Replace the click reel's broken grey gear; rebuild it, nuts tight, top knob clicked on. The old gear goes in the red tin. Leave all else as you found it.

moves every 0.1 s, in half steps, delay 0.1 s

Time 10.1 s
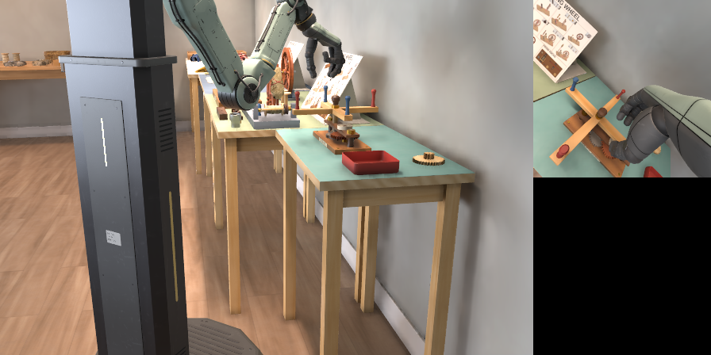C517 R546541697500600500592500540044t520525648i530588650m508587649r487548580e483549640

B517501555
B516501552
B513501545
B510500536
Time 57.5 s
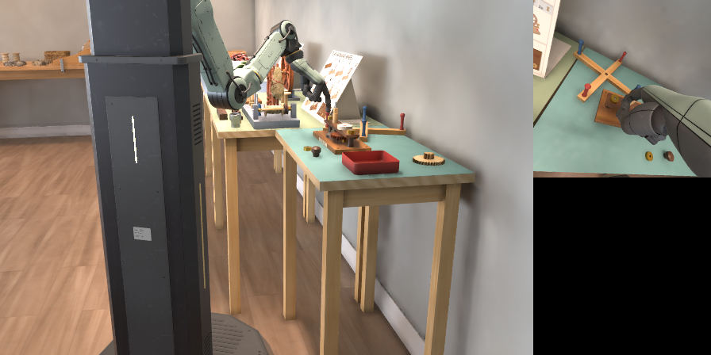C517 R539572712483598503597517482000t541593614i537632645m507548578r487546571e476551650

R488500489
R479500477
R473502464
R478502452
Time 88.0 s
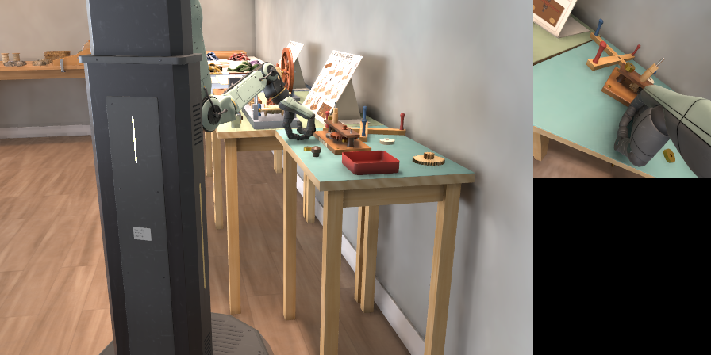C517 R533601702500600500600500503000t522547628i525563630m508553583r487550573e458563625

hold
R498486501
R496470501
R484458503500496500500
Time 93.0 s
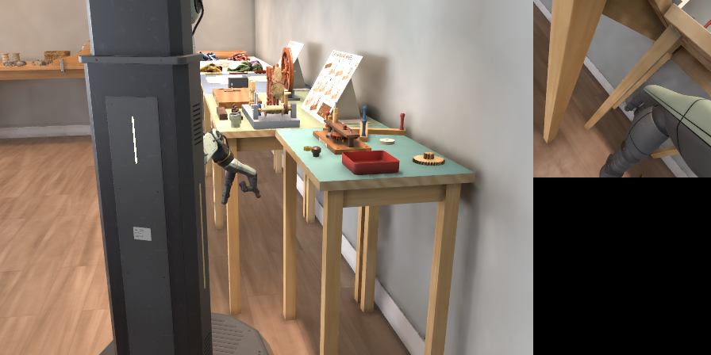C517 R481657712500600500587500549082t519487647i520625648m508553590r487549579e447589608

R500538500e500540500
R500538500e499540498
R500540500e499540498
R500540500e499540498
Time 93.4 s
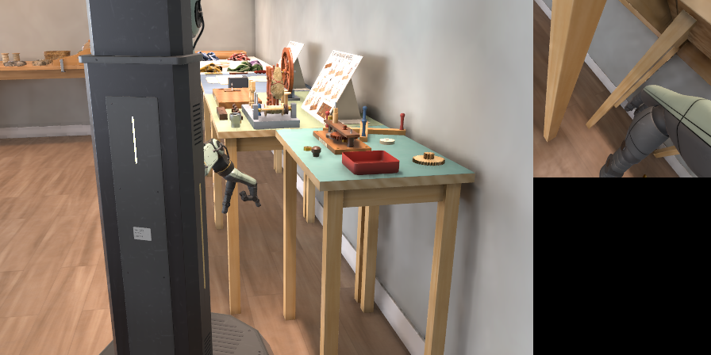C517 R481667712500600500587500549082t519487647i520625648m508553590r487549579e447600608

R500540500e500540500
R500540500e500540500
R500540500e499540498
R500538500e499540498
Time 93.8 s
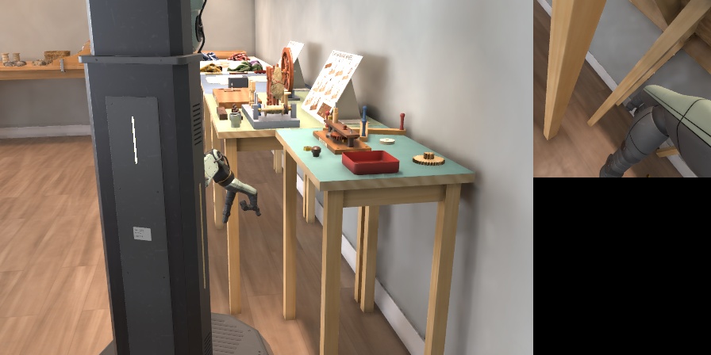C517 R481676712500600500587500549082t519487647i520625648m508553590r487549579e447609608

R500538500e499540498
R500542500e500540500
R500542500e500540500
R500538500e499540498
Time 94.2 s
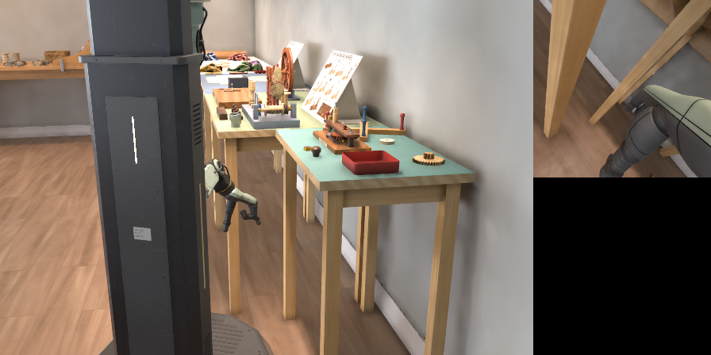C517 R481684712500600500587500549082t519487647i520625648m508553590r487549579e447616608

R500538500e499540498
R500542500e500540500
R500540500e500540500
R500538500e499540498
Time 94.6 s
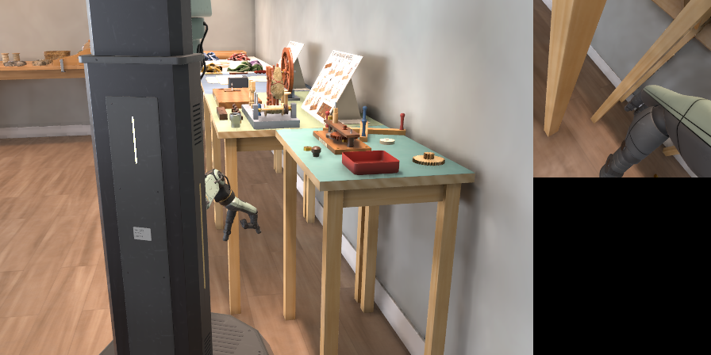C517 R481694712500600500587500549082t519487647i520625648m508553590r487549579e447627608

R500540500e499540498
R500538500e499540498
R500538500e499540498
R500540500e499540498
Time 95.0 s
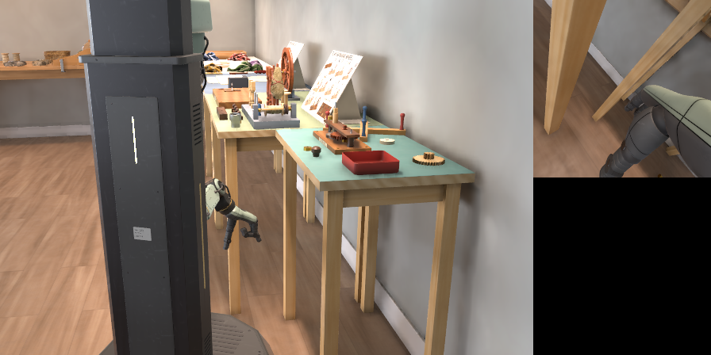C517 R481701712500600500587500549082t519487647i520625648m508553590r487549579e447633608

R500540500e500540500
R500538500e500540500
R500540500e500540500
R500542500e500540500
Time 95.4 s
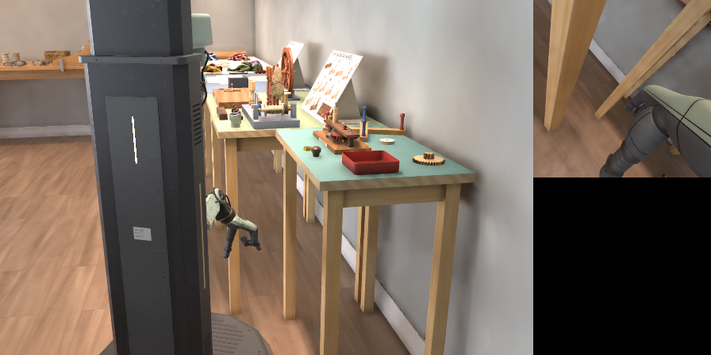C517 R481710712500600500587500549082t519487647i520625648m508553590r487549579e447642608

R500540500e499540498
R500540500e499540498
R500538500e499540498
R500540500e500540500
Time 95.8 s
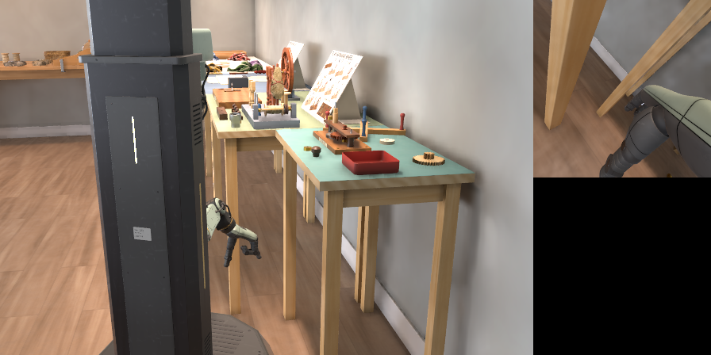C517 R481720712500600500587500549082t519487647i520625648m508553590r487549579e447651608

R500538500e500540500
R500534500e499540498
R500528500e499540498
R500522500e499530498
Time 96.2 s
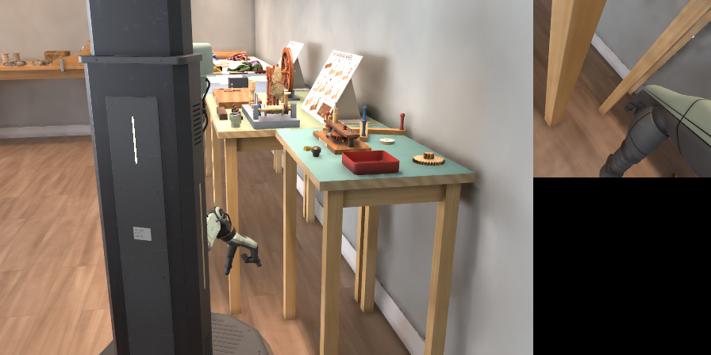C517 R481727712500600500587500549082t519487647i520625648m508553590r487549579e447660608

R500514500e500516500
R500508500e500506500
hold
hold
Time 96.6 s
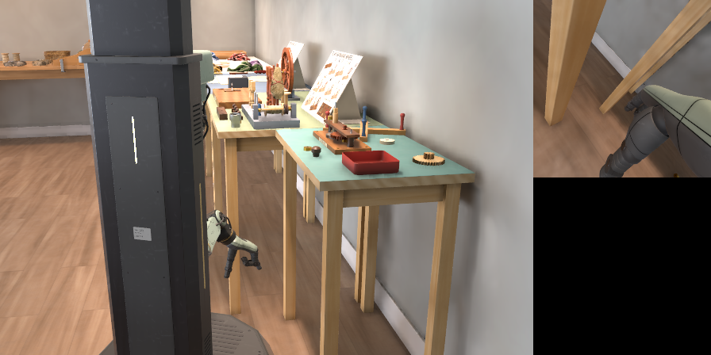C517 R481730712500600500587500549082t519487647i520625648m508553590r487549579e447665608

hold
R500504500
R500512500e500512500
R500524500e499526498
R500536500e499538498
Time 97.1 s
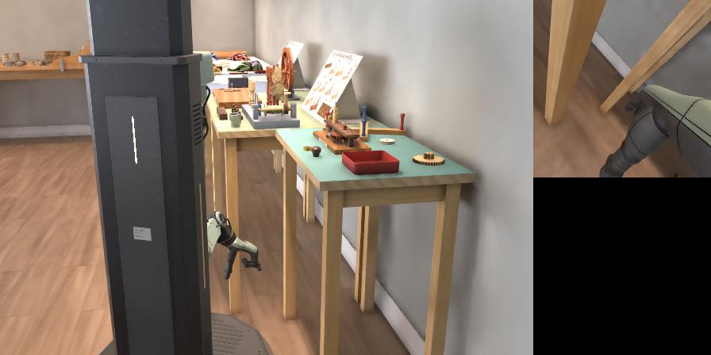C517 R481732712500600500587500549082t519487647i520625648m508553590r487549579e447666608

R500546500e500542500
R500556500e500542500
R500550500e500540500
R500540500e500540500
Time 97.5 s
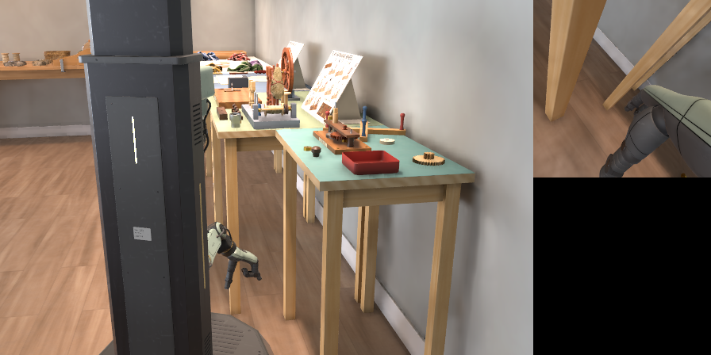C517 R481743712500600500587500549082t519487647i520625648m508553590r487549579e447674608

R500538500e499540498
R500540500e499540498
R500540500e499540498
R500540500e500540500
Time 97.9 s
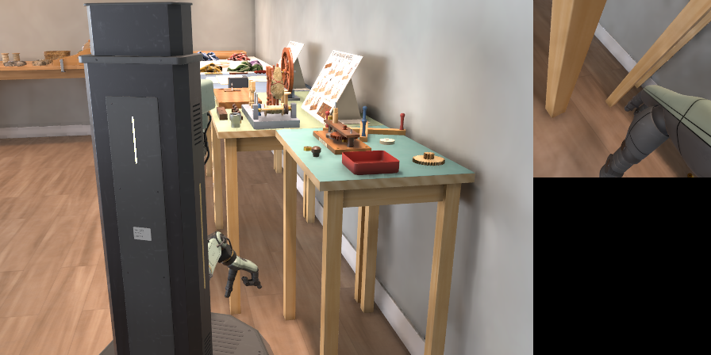C517 R481752712500600500587500549082t519487647i520625648m508553590r487549579e447683608

R500538500e499540498
R500538500e499540498
R500540500e499540498
R500540500e500540500
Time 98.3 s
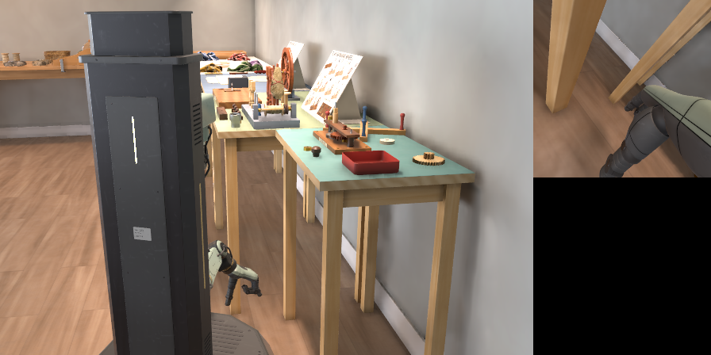C517 R481760712500600500587500549082t519487647i520625648m508553590r487549579e447692608

R500536500e499540498
R500526500e499540498
R500514500e499524498
hold
